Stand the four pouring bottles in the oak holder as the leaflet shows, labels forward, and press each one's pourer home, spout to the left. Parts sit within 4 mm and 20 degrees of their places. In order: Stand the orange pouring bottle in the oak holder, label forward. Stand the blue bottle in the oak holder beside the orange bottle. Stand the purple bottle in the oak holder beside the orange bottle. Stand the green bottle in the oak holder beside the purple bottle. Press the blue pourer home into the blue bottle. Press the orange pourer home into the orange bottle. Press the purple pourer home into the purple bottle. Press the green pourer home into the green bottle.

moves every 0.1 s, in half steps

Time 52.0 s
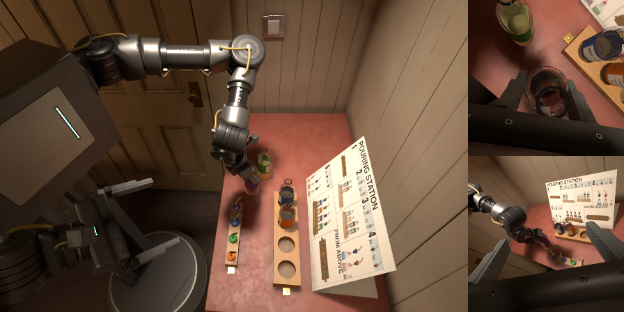C551 R460608309573540555546531417110e396606217 L501699387533593517547500412053e499605425

L527490383500472500500e517446338
L530490383500474500500e504444347
L533490384500476500500e492454361
L537490383499478498500e483476380
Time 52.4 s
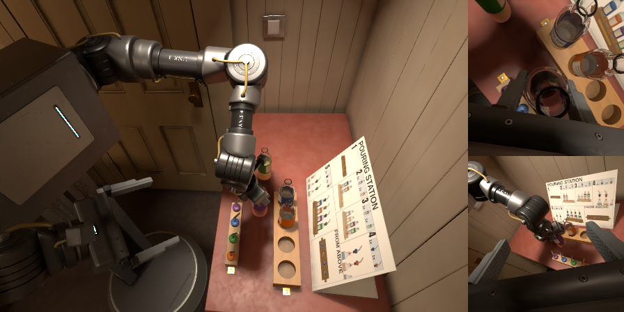C551 R460608309573540555546531417110e396606217 L507698364529593524562501421053e501596395

L541490385499482498500e478494396
L553488391e474500408
L563488402497500500500
L574494421499514498500
